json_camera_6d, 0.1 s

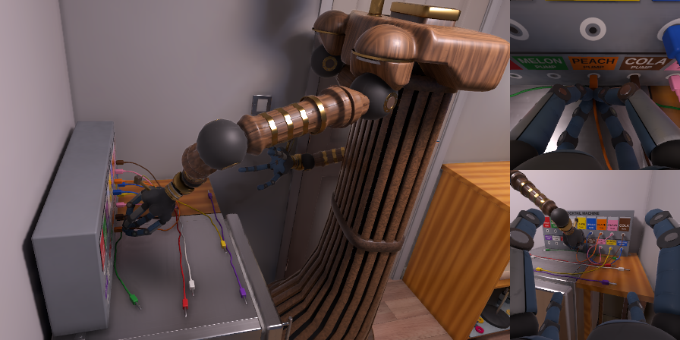R 4 -34 1510, -82 1 -57, -55 31 78, 195, tips 0 -110 179, 109 0 179, 0 109 179, -109 0 179. L -416 187 1200, -79 61 8, -58 -78 22, 4, tips 0 8 175, 12 -5 177, 0 -16 180, -15 -1 179. Base. Camera 810, 10 -89 -45
{"right": {"position": [0.004, -0.034, 1.510], "rotation": [-0.181, -0.952, 0.246, -0.545, 0.306, 0.781], "gripper": 0.195, "thumb": [0.000, -0.110, 0.179], "index": [0.109, 0.000, 0.179], "middle": [0.000, 0.109, 0.179], "ring": [-0.109, 0.000, 0.179]}, "left": {"position": [-0.416, 0.187, 1.200], "rotation": [-0.193, -0.127, -0.973, -0.583, -0.783, 0.218], "gripper": 0.004, "thumb": [0.000, 0.008, 0.175], "index": [0.012, -0.005, 0.177], "middle": [0.000, -0.016, 0.180], "ring": [-0.015, -0.001, 0.179]}, "base": [0.000, 0.000, 0.000]}

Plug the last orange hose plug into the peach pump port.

{"right": {"position": [0.003, -0.034, 1.510], "rotation": [-0.183, -0.952, 0.247, -0.544, 0.307, 0.781], "gripper": 0.195, "thumb": [0.000, -0.110, 0.179], "index": [0.109, 0.000, 0.179], "middle": [0.000, 0.109, 0.179], "ring": [-0.109, 0.000, 0.179]}, "left": {"position": [-0.428, 0.188, 1.195], "rotation": [-0.186, -0.132, -0.974, -0.578, -0.786, 0.217], "gripper": 0.016, "thumb": [0.000, 0.023, 0.183], "index": [0.019, 0.005, 0.182], "middle": [0.000, -0.014, 0.178], "ring": [-0.014, 0.000, 0.178]}, "base": [0.000, 0.000, 0.000]}
